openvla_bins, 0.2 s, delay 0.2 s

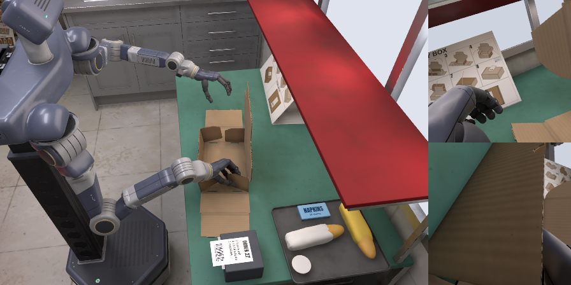R 66 144 1194, 68 62 39, 26 -70 66, 0, tips 10 39 124, 27 53 125, 3 50 125, -12 50 121, -28 49 109. L 23 -199 1424, 43 84 33, -89 34 29, 68, tips 15 -5 125, 21 -88 125, 4 -88 125, -12 -89 122, -27 -87 110. Base. Camera 982, -1 -70 -72

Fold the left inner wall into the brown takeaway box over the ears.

129 128 128 128 128 129 0 128 128 128 128 128 128 128 128 128 128 128 128 128 128 128 128 128 136 119 119 121 179 128 128 128 128 128 128 128 128 128 128 128 128 128 128 128 128 128 128
